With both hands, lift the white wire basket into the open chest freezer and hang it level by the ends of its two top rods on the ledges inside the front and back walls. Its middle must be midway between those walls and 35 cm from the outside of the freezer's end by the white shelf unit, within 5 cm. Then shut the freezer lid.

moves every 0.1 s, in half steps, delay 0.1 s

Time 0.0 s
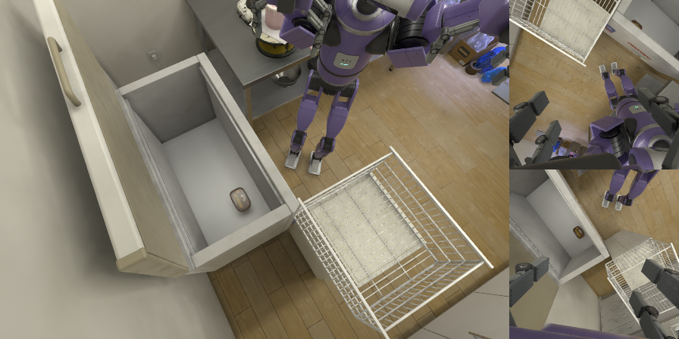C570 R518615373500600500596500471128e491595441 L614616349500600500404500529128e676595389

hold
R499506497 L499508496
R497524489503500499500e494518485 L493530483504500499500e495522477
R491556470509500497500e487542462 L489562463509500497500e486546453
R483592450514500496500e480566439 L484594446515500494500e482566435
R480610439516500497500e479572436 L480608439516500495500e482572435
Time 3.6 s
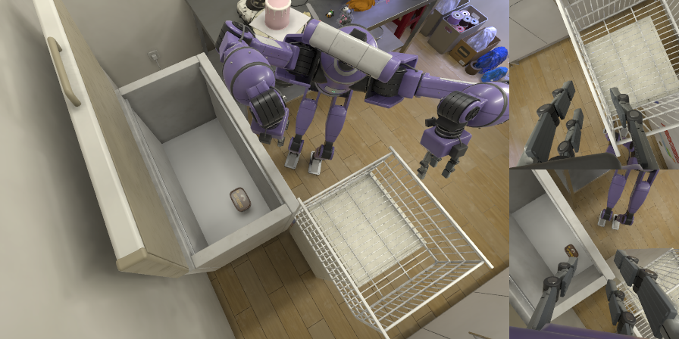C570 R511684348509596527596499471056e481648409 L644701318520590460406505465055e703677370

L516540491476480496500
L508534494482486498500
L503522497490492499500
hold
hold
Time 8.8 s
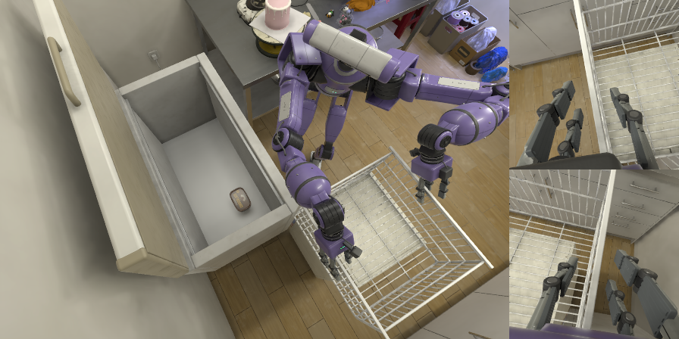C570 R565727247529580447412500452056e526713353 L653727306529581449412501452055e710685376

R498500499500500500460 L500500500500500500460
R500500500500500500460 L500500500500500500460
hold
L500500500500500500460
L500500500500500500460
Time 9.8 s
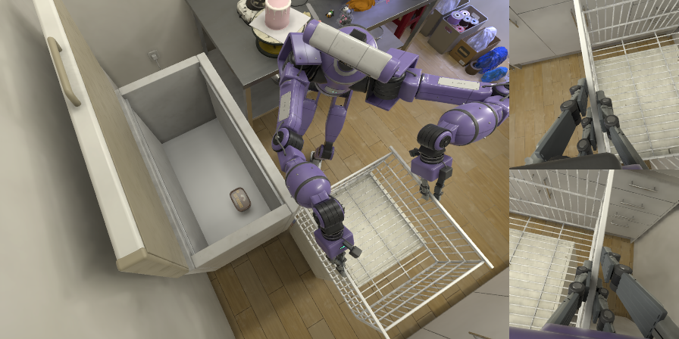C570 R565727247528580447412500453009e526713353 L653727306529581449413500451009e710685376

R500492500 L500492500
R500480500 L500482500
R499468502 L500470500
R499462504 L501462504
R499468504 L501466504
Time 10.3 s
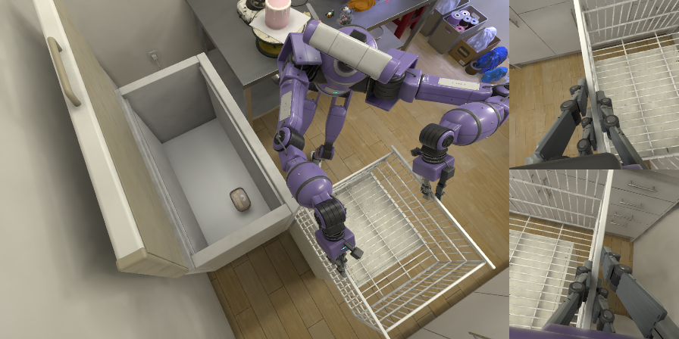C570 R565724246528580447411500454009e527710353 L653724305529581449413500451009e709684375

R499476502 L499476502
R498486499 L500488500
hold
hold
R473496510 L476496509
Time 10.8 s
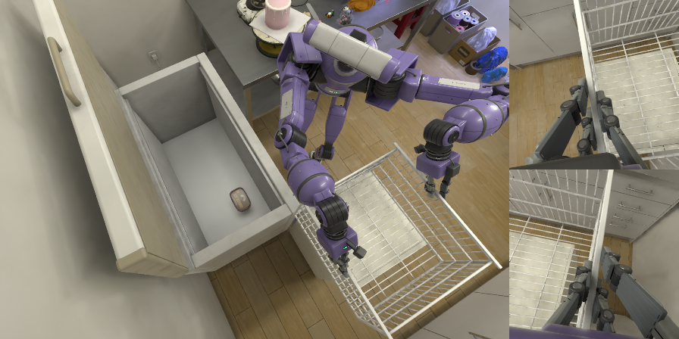C570 R565719246528580447411500454009e528706353 L653719305529581449413500451009e709684375

R446496518 L446496516
R415498522e441526512 L416496523500504500500
R401498526e435526516 L401496526e443480430
R394498528e430522521 L396498528e430474426
R392498531e429520525 L398498527e424476430
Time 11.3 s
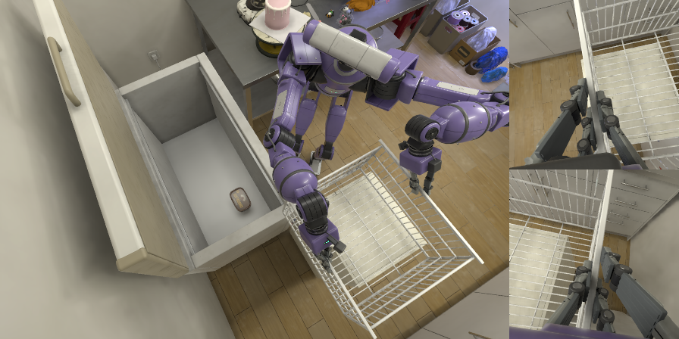C570 R549719250528580447411500454009e517711355 L637719309529581449413500451009e700681362

R395494543497506501500e425528528 L415500514500514500500
R400494553497514501500 L436500495499522502500
R406492561497518501500 L449500489497526501500
R408494566497520501500 L450500485497528501500
R408496568498522499500 L447500482497530501500
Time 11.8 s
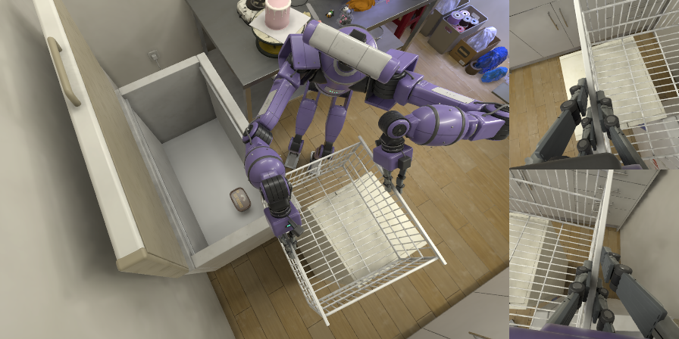C570 R522719262521580443407499464009e496720364 L615719311523581446408500461009e685678349

R409498571498522499500e437532551 L444500483500530500500
R413498572497522501500 L442500483499530502500
R416498575497522501500 L442502485497530501500
R417498578497522501500 L438500483497530501500
R416498580497522501500 L434500484497530501500e473498485
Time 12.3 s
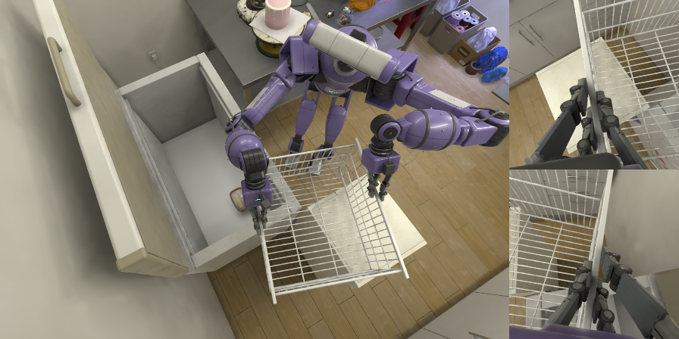C570 R497719281506579439401498488009e478728379 L600720306508580441401499485009e679678344

R420498581497522501500e435500580 L431500485497530501500
R423498584497522501500 L431500485499530502500
R426498589499524502500e439488594 L429502487499532502500
R428500588497524501500e444484599 L427502486497532501500
R432500591497524501500 L422502489497532501500
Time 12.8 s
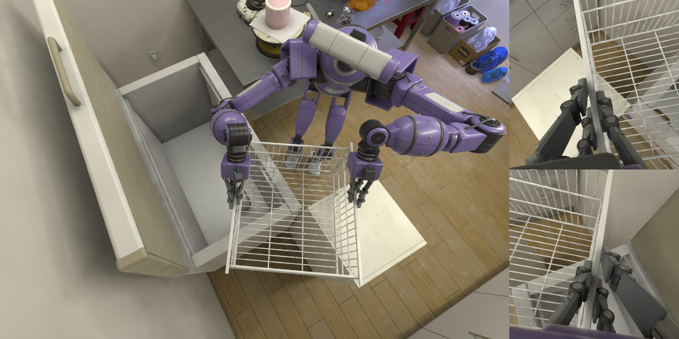C570 R476719304490578438401498513009e462729400 L582722301492579440401498511009e671679339

R433502594497524501500e457480604 L418502492497532501500
R437502595497524501500e460472613 L416502493497532501500
R440502598499524502500 L415502495497532501500
R445502600499526502500 L412502498497534501500
R447504602499526502500e487492601 L410502499497534503500e453508484
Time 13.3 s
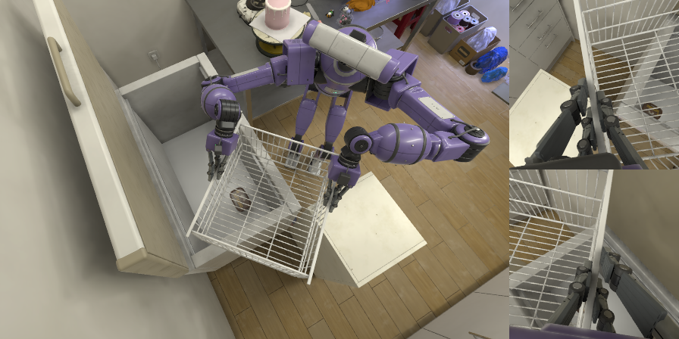C570 R458720329474577441408498539009e451724428 L559723299476579443407498537009e658682333

R451504604499526502500e493500597 L406504504497534503500e450506485
R456504606499526502500e499508586 L404502508497534503500
R460508607499526502500e503512585 L404504510497534503500
R464508606499528502500e506508589 L401504513497534503500
R466506607499528502500e511504588 L395502518497536503500
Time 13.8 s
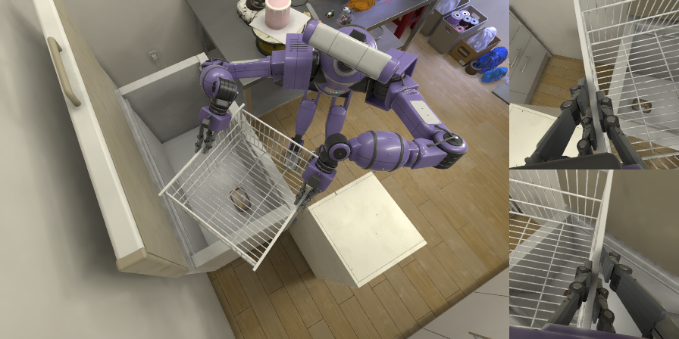C570 R445722357458576450423499563009e450725453 L534725299460578451421498561009e642684329

R468508607499528502500e514504589 L392504521497536503500
R471510604499528502500e518504586 L389504524497536503500
R473510599499526502500e521498587 L389504524497534503500
R472508590499524502500e523496582 L394502528496532505500
R468508578499518502500e525498576 L403504531496526505500
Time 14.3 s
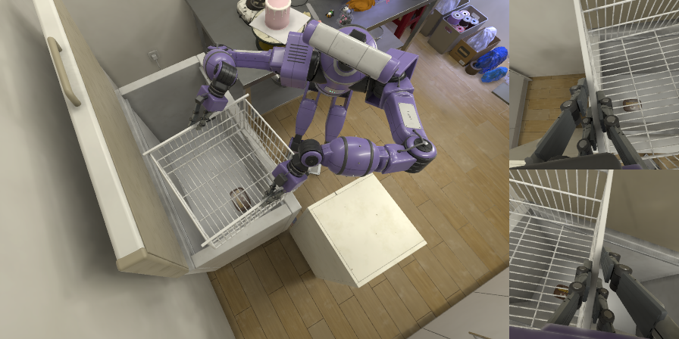C570 R436725385444575463444500583009e454726476 L505727304447577464442499582009e621688328

R456510557500510500500e524496567 L417506533497516503500
R445514539e522500554 L430510532
R447516518e515508532 L444514517
R460514501e506506513 L457512502
R480508496 L478506497
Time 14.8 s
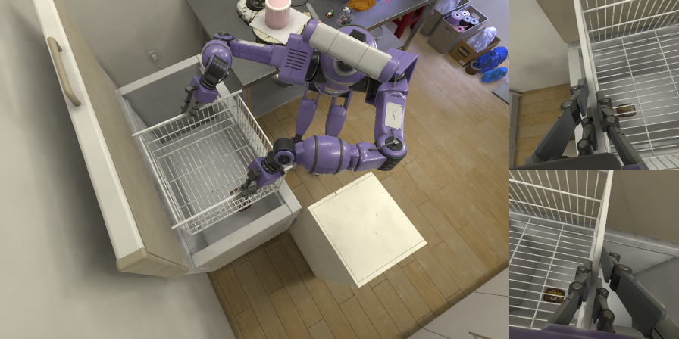C570 R425729398441574469453500588009e459726491 L485731311444577469451499587009e603691331

hold
L501494503
hold
R500502500 L499500502
R499520497 L496516501
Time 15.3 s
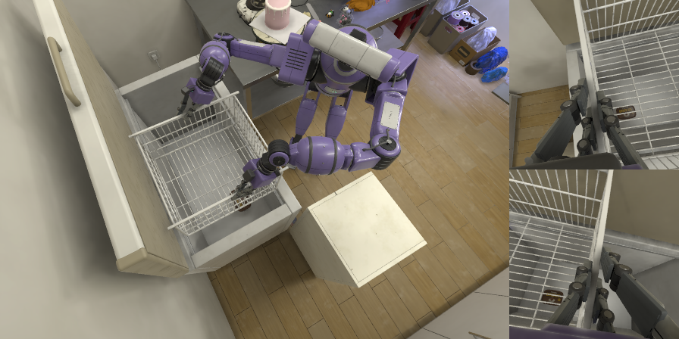C570 R421731398440574469453500589009e460726491 L481732311444576469451499587009e600692332

R497542497500498500500 L492538499497506503500
R492564497 L488558498
R491578497 L486572497
R491586495 L486582497
R491586495501496496500 L489586496501506498500
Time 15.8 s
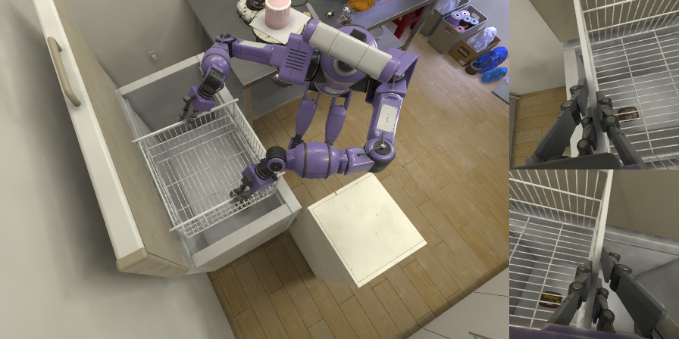C570 R419744397440573469454500589009e462731494 L478745309443576468451500587009e598699332

R491588495502496494500 L489586496
R490588492504496493500e506516506 L489586496501504496500
R490588492504496493500e504514501 L488588498501504496500
R491586495504496493500e504518499 L488588498503504497500
R495584496502496494500e506520496 L490584499503506497500
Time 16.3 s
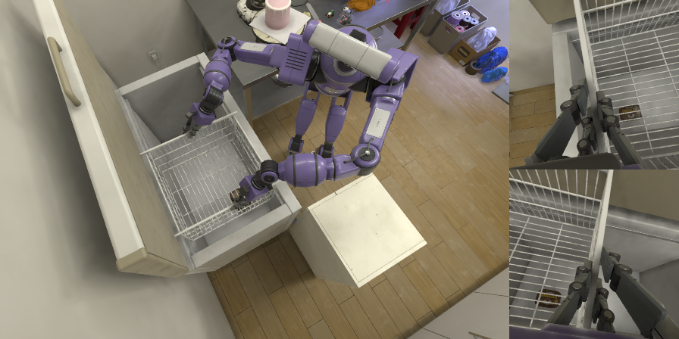C570 R416769395442576470454500589009e465738496 L475769308446578470451500587009e592712333

R497582497502496494500 L494578500501506496500
R499576497502496494500 L497576503501504498500
R501570498 L499572504
R503564499 L499566504500506500500
R504558501 L499560504
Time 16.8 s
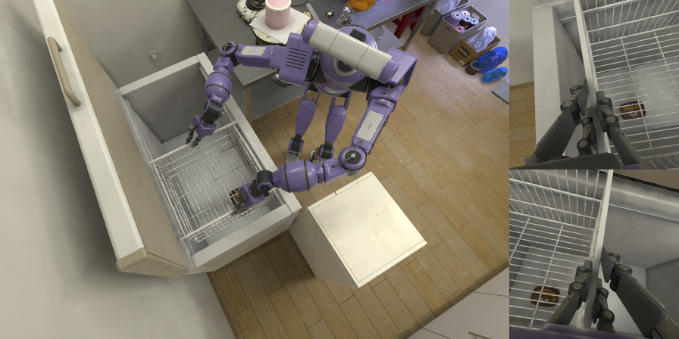C570 R414790395445578471454500589009e467745495 L473790307448581471451500587009e587724338

R502552501 L501554504
R503548499501496498500 L501550504
R503542499 L501544504
R503536499e501506496 L501538504
R503530499 L499532504
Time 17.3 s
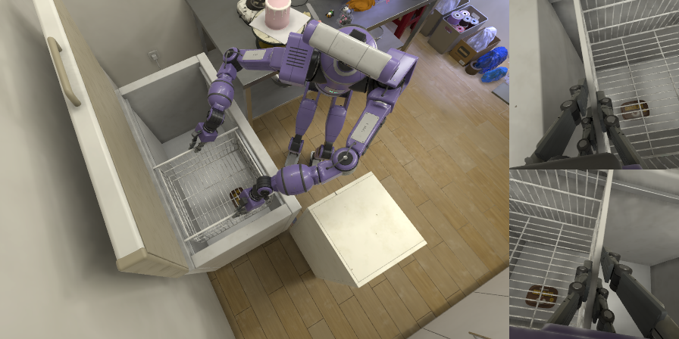C570 R414807394445579472454500589009e470753493 L473807307449581471451500587009e584733341

R504524501 L501528504
R502518501 L500520506
R503514499 L501514504
R503506499 L499506504
hold
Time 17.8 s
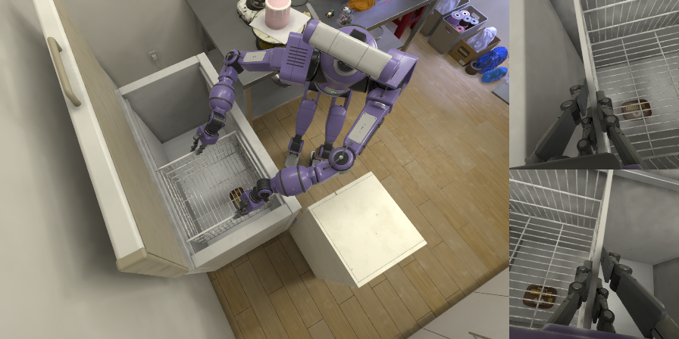C570 R414814395446579472454500589009e470755492 L473814307449581471451500587009e582737344

hold
R503508499501496498531 L497506503499504502536
hold
hold
hold
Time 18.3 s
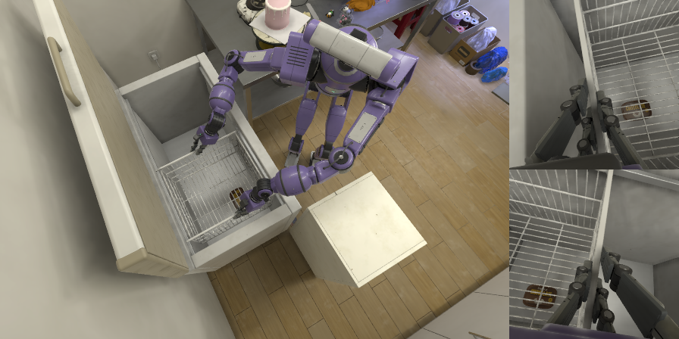C570 R414814395446579472454500589009e470755492 L473814307449581471451500587009e582737344

hold
R499498502500500500500
R499498502
hold
R505488504 L509490503
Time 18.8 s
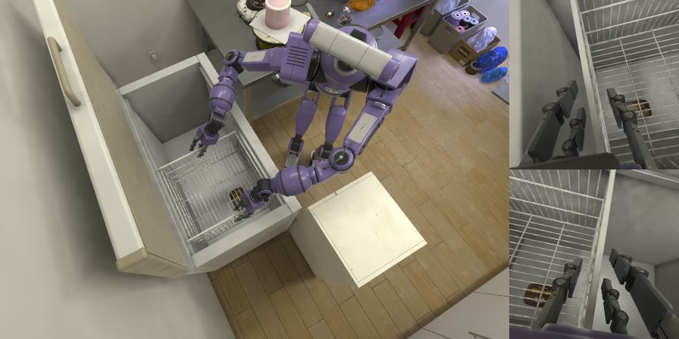C570 R414815394446579471453500588040e470755492 L473815307448581472453500588045e582738344

R516466510 L521468511
R527440515 L537444516
R533424520 L547432522
R529416520503496505500 L557428525
R519414519508492515500 L563426525
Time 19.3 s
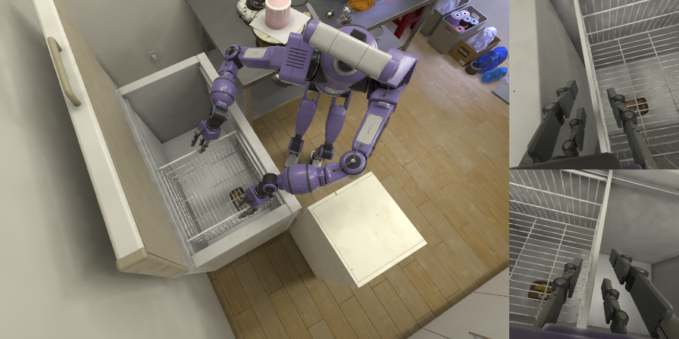C570 R419803397446579471453500588040e471750497 L480804311447580472453500588045e592730336

R508412515514488522500e488446517 L570430523
R499412515515484526500e489440515 L577436522
R492412512515484526500 L582444519
R485414512516484527500 L587450517
R482412511516484528500 L592456514
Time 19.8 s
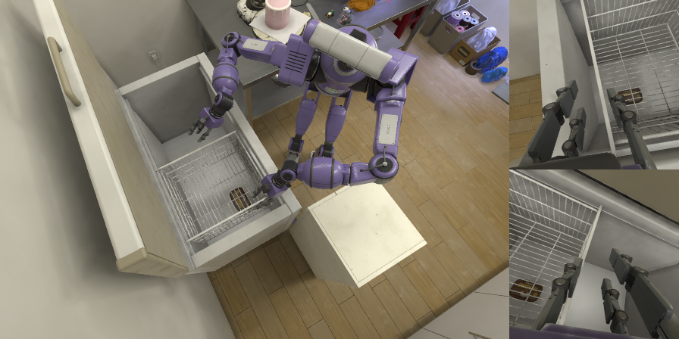C570 R421779402435571472444481581040e469736503 L499786317447580471453500588045e614717326

R481414513514484528500 L594462510
R484414511515484526500e503460516 L595462511
R484418509515484526500e504458518 L595464511
R484424509513484525500 L596464509
R484434509509488522500 L596464509
